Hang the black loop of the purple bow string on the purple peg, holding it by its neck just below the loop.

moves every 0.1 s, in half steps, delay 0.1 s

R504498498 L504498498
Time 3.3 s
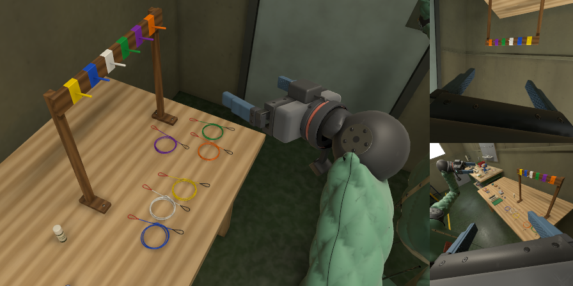C549 R607592485429543444440502580110e717662560 L520596368443527578418487445110e537661230

L498506505
L488516517499498498500
R502498499 L475532535496496496500
L460546549495494494500
L449556559495492494500
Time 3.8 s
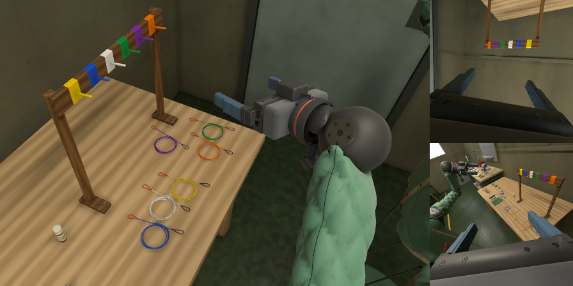C549 R607592485429543444440502580110e717662560 L514603375442531576419488443110e531663236

L443562562495492494500
L445562561496492496500
L449566563495492494496
L458568563495492494500
L464574567496492493489
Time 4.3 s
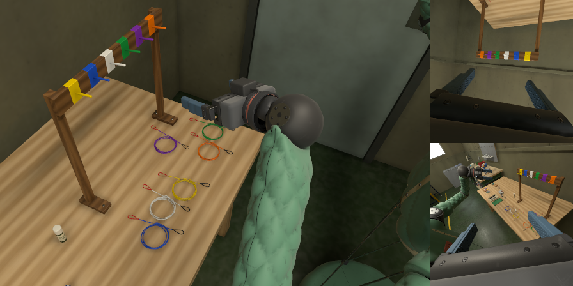C549 R607592485429543444440503580110e717662560 L499621393439538570423489438106e520675256

L472580570496492493500
L477580567495492494494
L480580568495492494500
L481580565496492493493
L484582566496494493500
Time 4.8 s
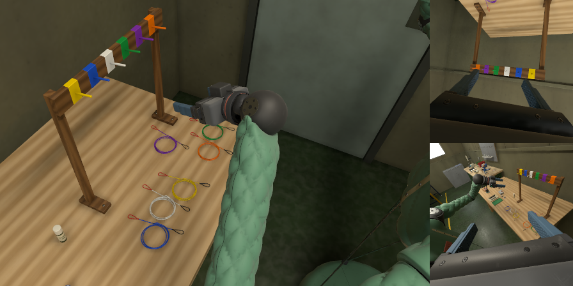C549 R607592485429543444440503580110e717662560 L492644413437545563427492433086e516689275

L485582563496494493494
L488582562497492495500
L489586563497492495493
L489586563497494495500e507546559
L491586563496494493493e506542557
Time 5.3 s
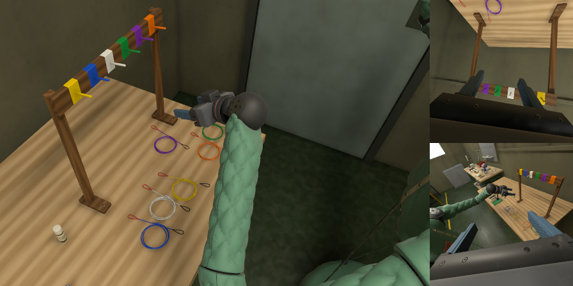C549 R607592485429543444440503580110e717662560 L489665430436550558430494429073e516701289

L492588560496494493500
L494588559499494494493
L494586556499494494500
L494588556497494495492
L494590556498494496500
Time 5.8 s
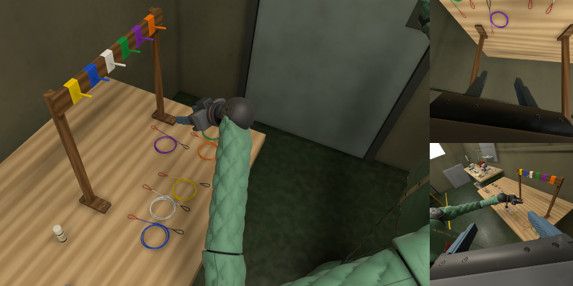C549 R607592485429543444440502580110e717662560 L486690447436556553434496425051e520712303

L494588556500494496494e509522545
L494590555500494496500e481478529
L493592553500496496500e458440523
L491592549500496496500e453428528
L489592550499496494500e455428540
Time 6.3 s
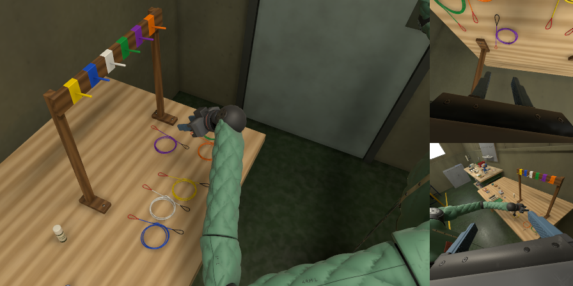C549 R607592485429543444440502580110e717662560 L484719465436559548439498421045e515708314

L487590546500496496500e461432546
L486590543500496496500e466438553
L488574535e476450550
L490556525501500497500e483462542
L493532513e490476529
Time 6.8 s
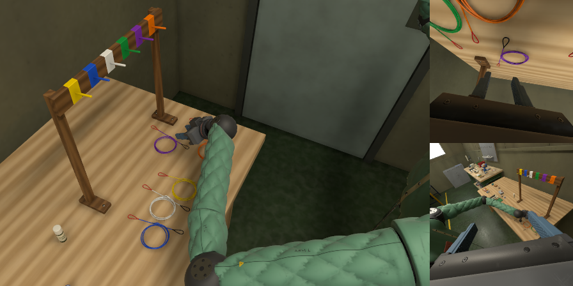C549 R607592486429543444440503580110e717662560 L480742476436561547441499419045e508693325

L498510501e495490518
R502496495 L501498497
hold
hold
hold
hold
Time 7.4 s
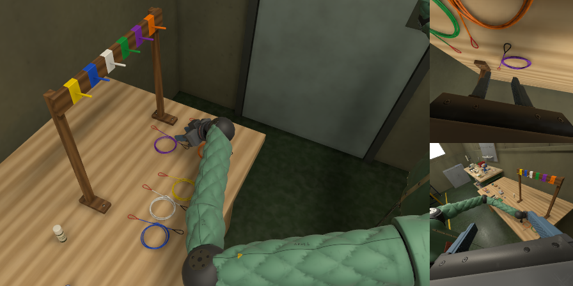C549 R607592485429542444440503580110e717662560 L480743477436561547441500420045e507691326

L502494495
hold
hold
hold
L499498498500500500480
L498504501e501500515
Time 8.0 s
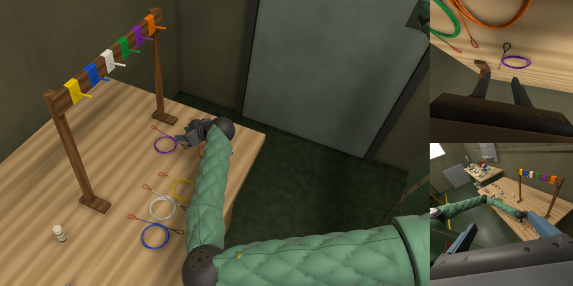C549 R607592485429542444440502580110e717662560 L480743477436561547441500420045e507691326

L497514504500500500469e498494519
L495526507e494484528
L495534507502498499500e491474531
L496536504e488464535
L497536504e487460538
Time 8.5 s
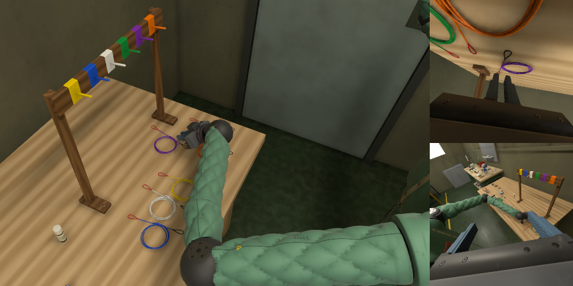C549 R607592485429543444440503580110e717662560 L479749478436561547441500419013e505687329

L498530501e490466534
L501522497e494472528
L502514495e497482521
L500504496e499490516
L501502497
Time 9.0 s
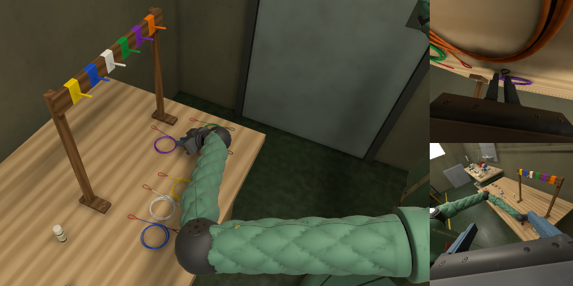C549 R607592485429542444440503580110e717662560 L478757479436561547441500419012e502677335

hold
hold
L501502497499500498487
hold
hold
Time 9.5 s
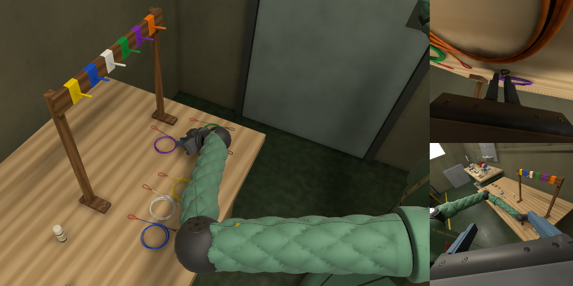C549 R607592485429542444440503580110e717662560 L478757479436561546441500419003e502677336

hold
hold
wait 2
L503484501496506504500
L503464501488512508500
L502442499477520516500e487440518
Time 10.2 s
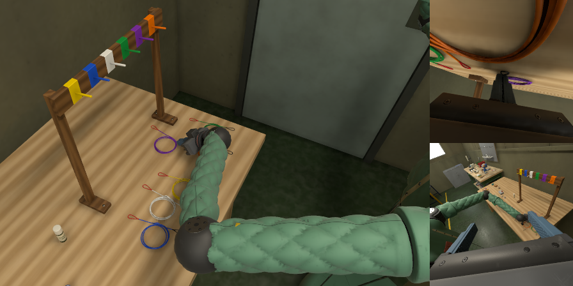C549 R607592485429543444440503580110e717662560 L478755479436561546439496421001e502674336

L502434495470528524500e484420521
L500426496464532527500e486412525
L501428493462532528500e489412523
L500428496462532528500e493408526
L499430494460530527500e497410530
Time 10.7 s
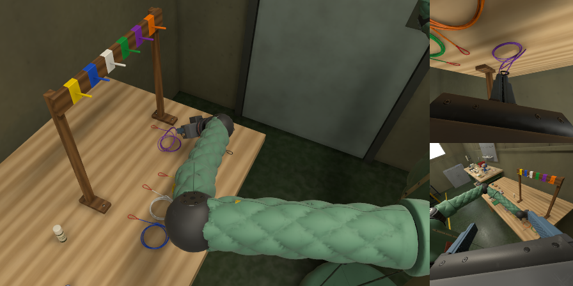C549 R607592485429542444440502580110e717662560 L478739479434560546427463443001e498655338

Re497504499 L499428494460530527500e501406529
L501428493461532526500e504406527
L500430491461530526500e508410525
L498426492460530527500e513404531
L499428494460530527500e517406530
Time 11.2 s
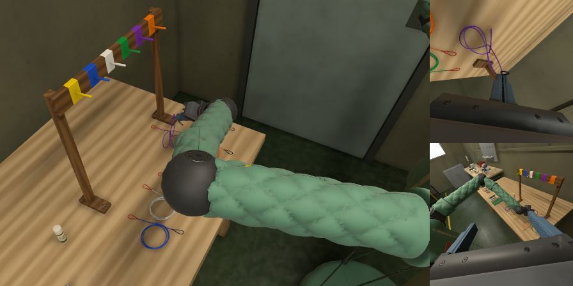C549 R607592485429542444440503580110e717661560 L478718477431558543432428490001e499622344

L498428492460530527500e520410528
L498428492460530527500e525406528
L497428490459530525500e521428516
L496430491459530525500e516450505
L496430491459530525500e513458500
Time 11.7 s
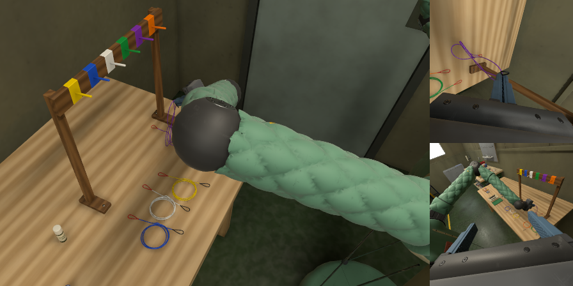C549 R607592485429542444440503580110e717661560 L477701476429557542453418533001e504602346

L496428491459528525500e510466497
L494430492459528525500e505480493
L492428493457528526500e514464502
L491430491456528524500e517460503
L493428495458528523500e516462501
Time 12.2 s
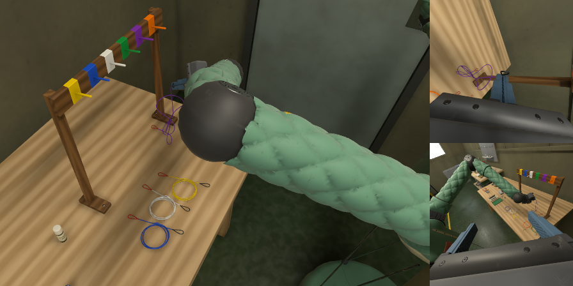C549 R607592485429543444440502580110e717661560 L475683474427556539487432572001e507589342

L488428495456530524500e513472498
L486430494456530524500e512474501
L482434495458528523500e509480500
L479432499458528523500e510482506
L479438502458526523500e509488509
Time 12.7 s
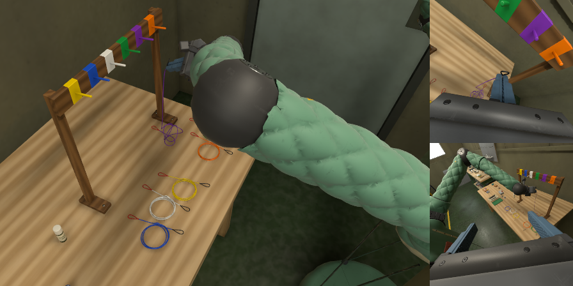C549 R607592485429542444440502580110e717661560 L472664474425554537522467592001e512579338

L478446504463522520500e503498510
L482460504473516513500e503498514
L489478501486510507500e502500517
hold
hold
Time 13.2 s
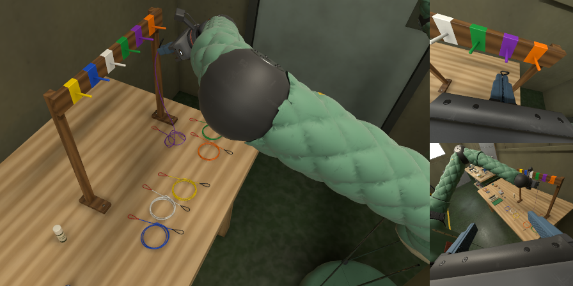C549 R607592485429542444440503580110e717661560 L466653475423553536542499591001e514574338

hold
hold
hold
L503498496
hold
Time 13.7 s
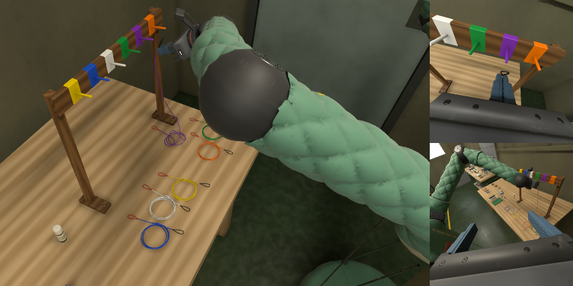C549 R607592485429542444440503580110e717661560 L466653475423553536542499591001e514575337

hold
hold
hold
hold
hold
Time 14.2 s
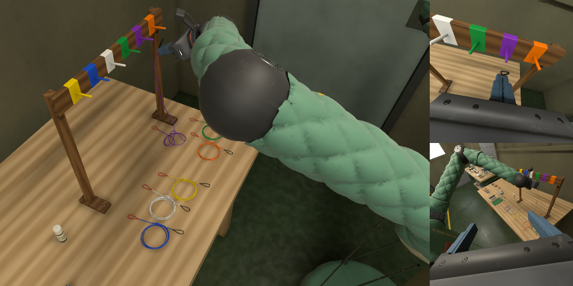C549 R607592485429542444440503580110e717661560 L467653475423553536542499591001e514575337

hold
hold
hold
hold
hold
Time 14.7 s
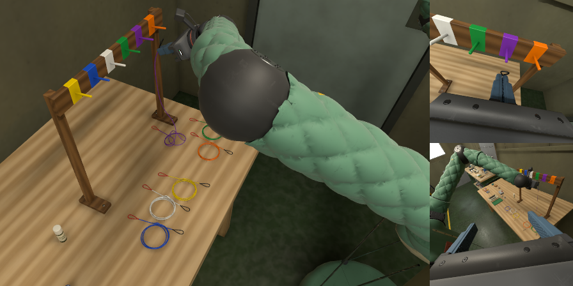C549 R607592485429542444440503580110e717661560 L467653475423553536542499591001e514575337

hold
hold
hold
hold
hold
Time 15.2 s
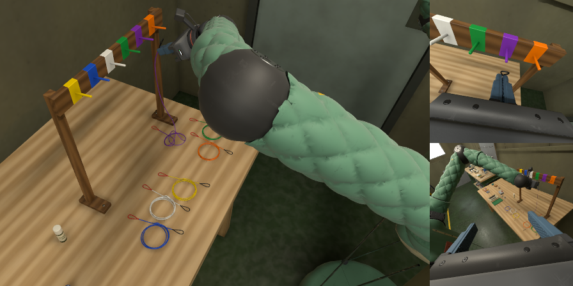C549 R607592485429542444440503580110e717661560 L467653475423553536542499591001e514575337

hold
hold
hold
hold
hold
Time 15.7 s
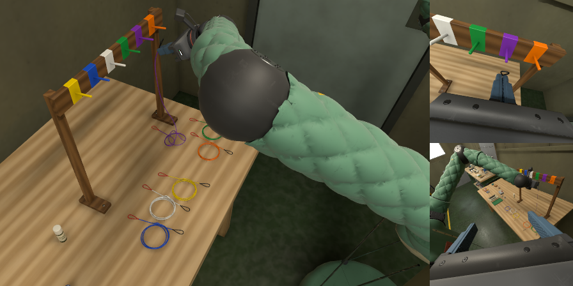C549 R607592485429542444440503580110e717661560 L467653475423553536542499591001e514575337

hold
L496498500
L488498504
L483500506
L479500508
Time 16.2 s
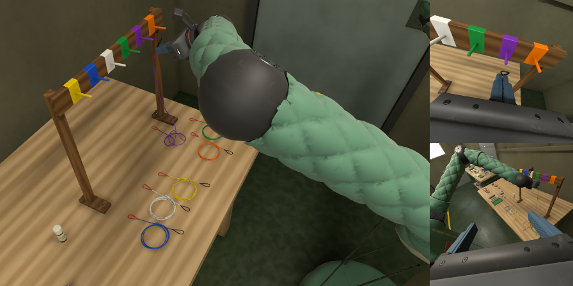C549 R607592485429542444440502580110e717661560 L465653476423553536542499591001e514575338

L473502509
L470502511
L469502509
L471504510
L477506507
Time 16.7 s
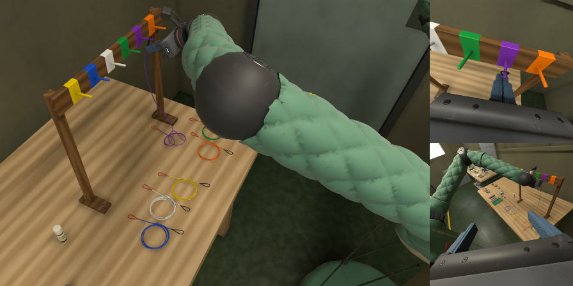C549 R607592485429543444440503580110e717661560 L457654480423553536542499591001e512578341

L484506504
L494502501
L499498498
hold
hold
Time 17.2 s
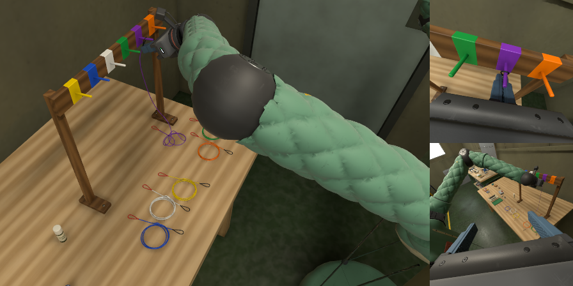C549 R607592485429542444440502580110e717661560 L454656481423553536542499591001e512581343

hold
hold
hold
hold
hold
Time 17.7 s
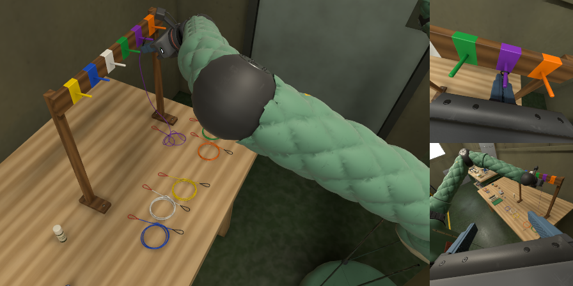C549 R607592485429542444440503580110e717661560 L454656481423553536542499591001e511581343

hold
hold
hold
hold
hold
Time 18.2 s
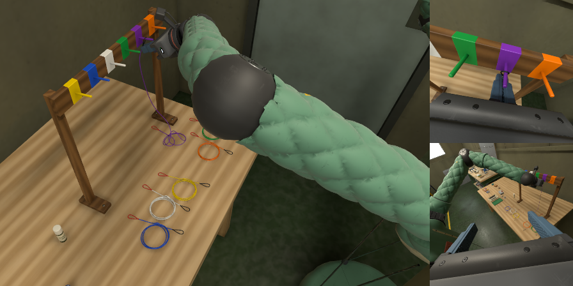C549 R607592485429542444440503580110e717661560 L454656481423553536542499591001e511581343

L501498497500500500534
hold
hold
hold
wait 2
L504496496500500500506
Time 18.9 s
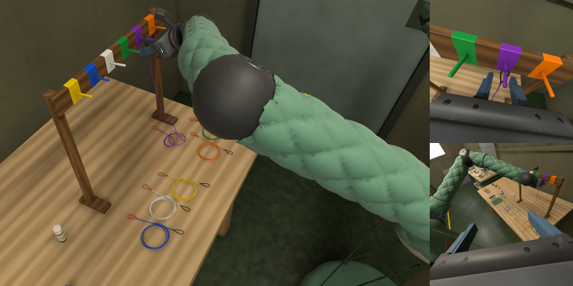C549 R607592485429542444440503580110e717661560 L453656482423553536542500591035e511581343

L515494490
L531490482500500500514
L555484471e508482494
L575480463500500500516
L586480457
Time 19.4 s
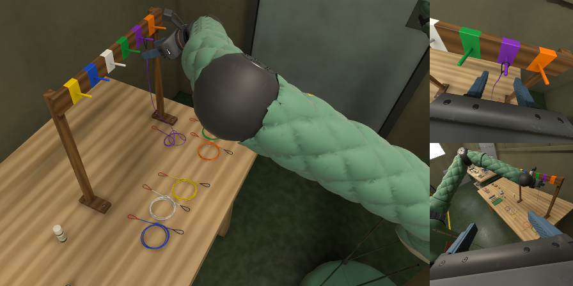C549 R607592485429543444440503580110e717661560 L460655478423553536542500591055e513577340

L590480456500500500509
L577484462
L559488471e508484498
L533494481
hold
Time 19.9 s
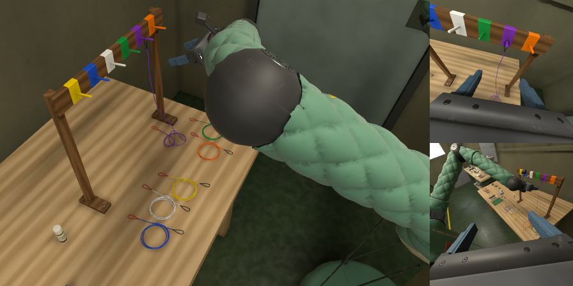C549 R607592485429542444440502580110e717661560 L481651468423553536542500591080e516570332

hold
hold
hold
hold
hold
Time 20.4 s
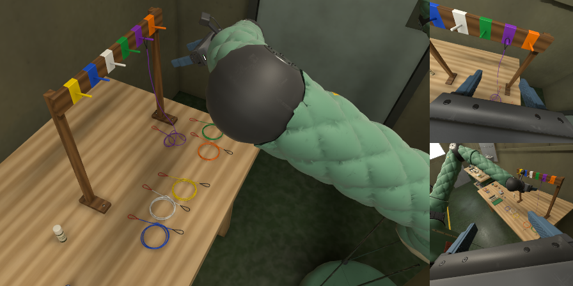C549 R607592485429543444440503580110e717661560 L482651468423553536542500591080e516569332

hold
hold
hold
hold
hold
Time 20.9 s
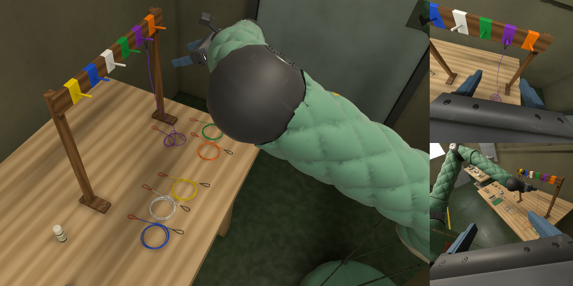C549 R607592485429542444440503580110e717661560 L482651468423553536542500591080e516569332

hold
hold
hold
hold
hold
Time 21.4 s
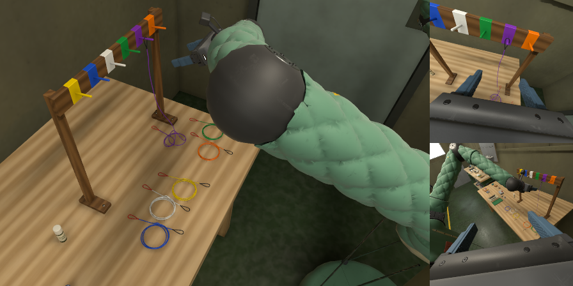C549 R607592485429542444440503580110e717661560 L482650468423553536542500591080e516569332

hold
hold
hold
hold
hold
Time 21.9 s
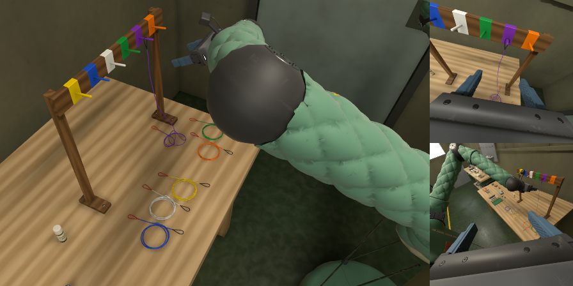C549 R607592485429542444440503580110e717661560 L482650468423553536542500591080e516569332

done
